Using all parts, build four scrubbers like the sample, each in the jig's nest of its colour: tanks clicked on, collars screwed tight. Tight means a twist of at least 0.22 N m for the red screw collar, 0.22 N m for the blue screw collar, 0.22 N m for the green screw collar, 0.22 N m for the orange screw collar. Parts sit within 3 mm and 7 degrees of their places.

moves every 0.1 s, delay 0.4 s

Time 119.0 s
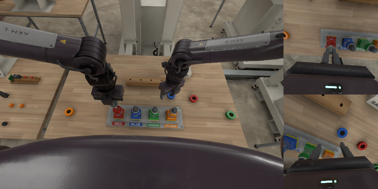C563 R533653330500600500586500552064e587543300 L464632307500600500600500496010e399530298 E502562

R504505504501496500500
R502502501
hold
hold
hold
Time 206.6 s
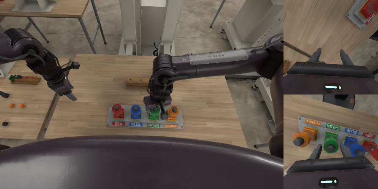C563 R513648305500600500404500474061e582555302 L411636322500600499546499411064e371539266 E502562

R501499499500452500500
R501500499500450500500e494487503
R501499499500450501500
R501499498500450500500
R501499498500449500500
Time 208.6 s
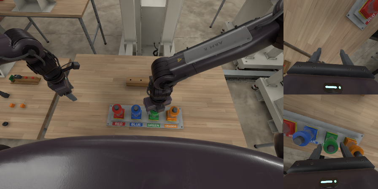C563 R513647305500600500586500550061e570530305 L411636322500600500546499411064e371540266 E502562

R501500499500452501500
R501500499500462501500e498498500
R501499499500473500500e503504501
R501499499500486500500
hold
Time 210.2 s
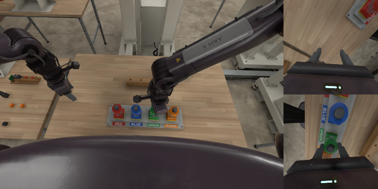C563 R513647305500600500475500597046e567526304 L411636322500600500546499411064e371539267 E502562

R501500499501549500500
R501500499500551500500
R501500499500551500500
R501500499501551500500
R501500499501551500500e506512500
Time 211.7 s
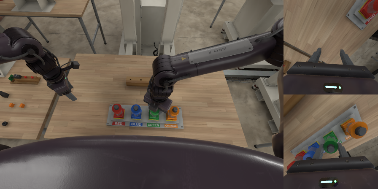C563 R513647305500600500574500433046e579546304 L411636322500600500546499411064e371539267 E502562

R501501498500552500500e499500501
R501501498499551500500e497498501
R501501499499551500500 Le501501502
R501501498500551500500e498499501
R501501498500551500500e499497501
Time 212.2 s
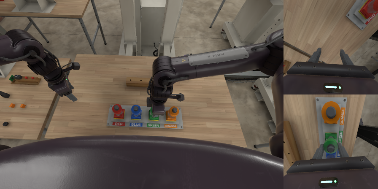C563 R512648305500600501486500401046e581551303 L411637322500600500546499411064e371539267 E502562

R501501499500549500500
R501501499500539500500
R501501499500527500500e500505500
R501501498500514501500
hold
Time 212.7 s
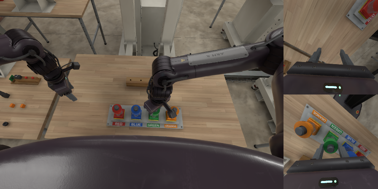C563 R513649305500600500408500461046e581553303 L411637322501600500546499411064e372540267 E502562

R501501499500500500500
hold
R501501498500499500515
hold
hold
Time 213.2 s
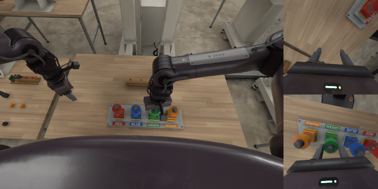C563 R513648305500600500402500479046e581553303 L411636322500600500546499411064e371540267 E502562

hold
hold
hold
R501499499500497500500
R501499499500483500500
R501499499500467501500
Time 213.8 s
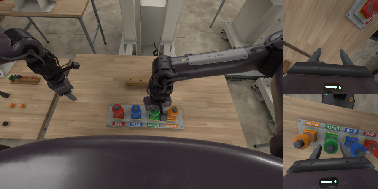C563 R513648305500600500402500479061e581553303 L411636322500600499546499411064e371540266 E502562

R501499499500455501500e495488502
R501499499500448500500
R501499499500446500500
R501499499500446500500
R501499499500446500500e495488502
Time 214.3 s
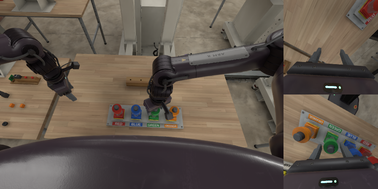C563 R513647305500600500428500431061e580550303 L411636322500600500546499411064e371539266 E502562

R501500498500446500500
R501500499500446501500e492484502
R501499499500446501500
R501499499500446500500
R501500498500446500500
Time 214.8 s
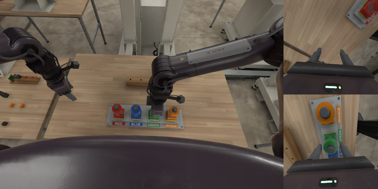C563 R513647305500600500512500401061e577543304 L411635322500600500546499411064e371539266 E502562

R501499499500446501500e491486500
R501499499500446501500
R501499499501446500500
R501499499501446500500e489485500
R501499499500446500500e493491500
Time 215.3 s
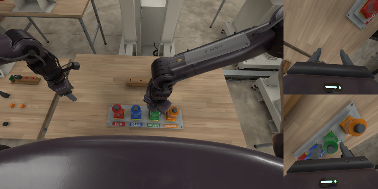C563 R513648305500600500595500468061e573536305 L411636322500600499546499411064e371539266 E502562

R501499499500446500500e498497500
R502500499500446500500e501500500
R502500499500446500500e500499500
R501499499500447500500e500500500
R500499499500447500500e500502501
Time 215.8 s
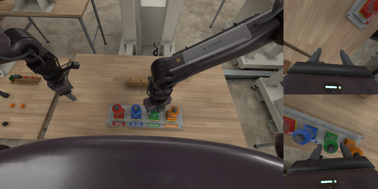C563 R513648305500600500582500557061e570530305 L412636322501600500546499411064e372540266 E502562

R500500498499446500500e501502501
R501500499500446500500e499498500
R502500499500446500500
R501499499500448500500
R501499498500458500500
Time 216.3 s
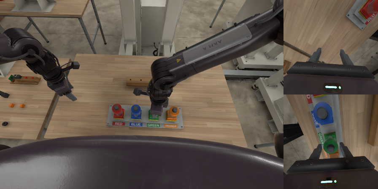C563 R512648305500600500495500600061e570531305 L411636322501600500546499411064e371540266 E502562

R501499498500470500500
R501499499499484500500
hold
R501500499
R501500498500501501471
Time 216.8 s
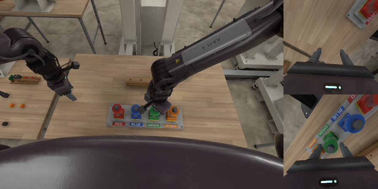C563 R513647305500600500422500562061e566525304 L411636322500600500546499411064e371540266 E502562

hold
hold
hold
hold
hold
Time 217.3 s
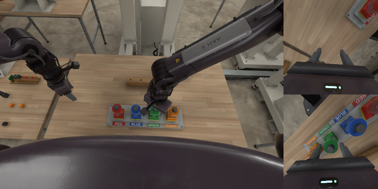C563 R513647305500600500419500559061e566525304 L411636322500600500546499411064e371539266 E502562

R501500499500502500500
R501500499501515500500
R501500499501531500500
R501500499500542500500
R502500499500548500500
R502500499500550500500
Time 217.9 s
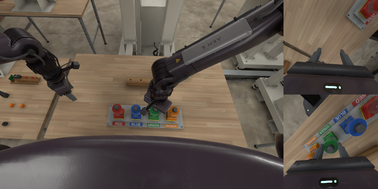C563 R513647305500600500422500563046e567526304 L411636322500600500546499411064e371540266 E502562

R501500499500551500500
R501500499500551500500e505512501
R501500499500551500500
R501500499500551500500
R501500499500551499500
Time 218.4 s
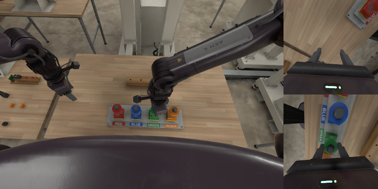C563 R513647305500600500495500600046e573534305 L412636322500600500546499411064e371539266 E502562

R501500499500551499500
R502500499501551500500
R502500499501551500500e504510499
R502500499500551500500
R501500499500551499500
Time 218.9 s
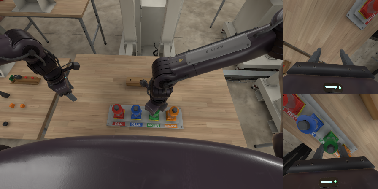C563 R512648305500600500580500561046e576542305 L411637322500600500546499411064e371540267 E502562

R501500499500550499500
R501500499500550500500
R502500498500551500500e501509499
R502500498500551500500 Le501501502
R501500498500551499500e500505500
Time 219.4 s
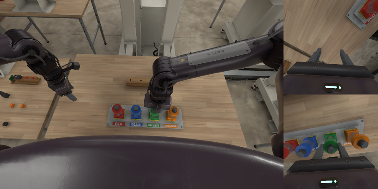C563 R512648305500600500595500469046e579549304 L411637322500600500546499411064e371540267 E502562

R501501499499551499500e497501501 Le502497504
R501501499500551500500
R501500498500550500500e497498501
R501501498500548500500
R501501499499539500500e499503500
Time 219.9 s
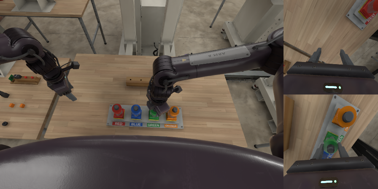C563 R513649305500600500528500404046e580552303 L411637322501600500546499411064e372540267 E502562

R502500499499528500500
R501500499500516500500
hold
hold
hold
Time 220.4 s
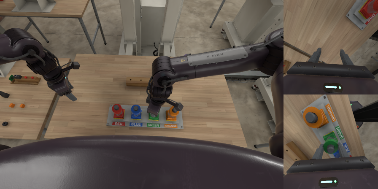C563 R513648305500600499449500414047e581552303 L411636322500600500546499411064e371539267 E502562

hold
R501500499501502500518
hold
hold
hold
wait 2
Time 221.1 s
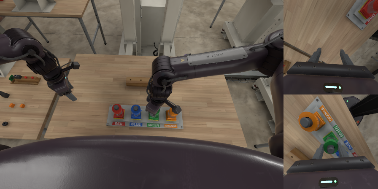C563 R513648305500600500443500418046e580553303 L411636322500600500546499411064e371539267 E502562

R501494499e499493501
R502486499e499482501 Le501499502
R507479498500498501500e505476498
R515475498500495500500e514475494
R527476498500492500500e521470488
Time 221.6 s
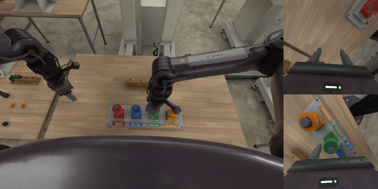C563 R513648305500600500441500419064e580552303 L411636322500600500546499411064e371539266 E502562

R539481497500489500500e533474480
R547484497500486500500e540483473
R550487496499485500500e542489468
R548489497499486500500e538493466
R544491497500487500500e534496465
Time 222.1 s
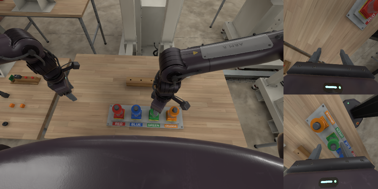C563 R521637304500600500449500414064e591537297 L412636322501600499546499411064e372539266 E502562

R537492497500488500500
R529493497500491499500
R521495498500494499500
R514497499500496500500
R508498499
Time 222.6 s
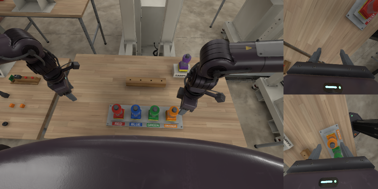C563 R546631303499600500473500404064e611534278 L411636322500600500546499411064e371539267 E502562

R503499499500499499500
hold
hold
hold
hold
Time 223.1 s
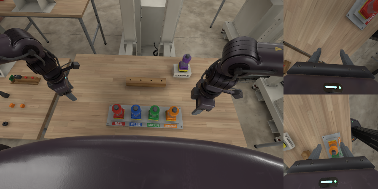C563 R554629303500600500482500402064e615534272 L411636322500600500546499411064e371539267 E502562

R500499498
hold
hold
hold
hold
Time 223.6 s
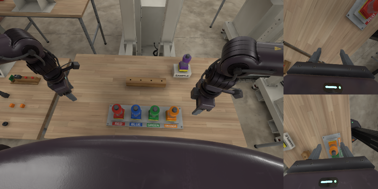C563 R554629303500600500482500402064e615534273 L411636322500600500546499411064e371539267 E502562

hold
hold
hold
hold
hold
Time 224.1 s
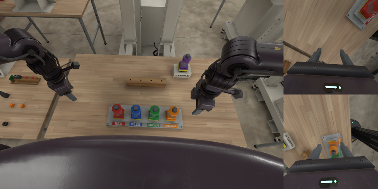C563 R554629303500600500482500402064e615534273 L411636322500600500546499411064e371539267 E502562

hold
hold
hold
hold
hold
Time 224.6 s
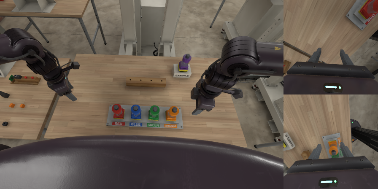C563 R554629303500600500482500402064e615534273 L411636322500600500546499411064e371539267 E502562

done
